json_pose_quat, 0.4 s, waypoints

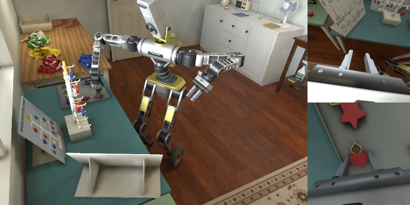R 277 -413 17, -1 0 -100, -54 -84 0, 52. L 321 364 317, 59 -37 -72, -58 -81 -5, 36. Base. Camera 1339 730 1026, -70 -42 -58, -53 85 2
{"right": {"position": [0.277, -0.413, 0.017], "rotation": [0.001, 0.960, -0.279, -0.003], "gripper": 0.052}, "left": {"position": [0.321, 0.364, 0.317], "rotation": [0.092, 0.880, -0.290, 0.365], "gripper": 0.036}, "base": [0.000, 0.000, 0.000]}

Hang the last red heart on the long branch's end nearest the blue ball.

{"right": {"position": [0.277, -0.413, 0.019], "gripper": 0.046}}
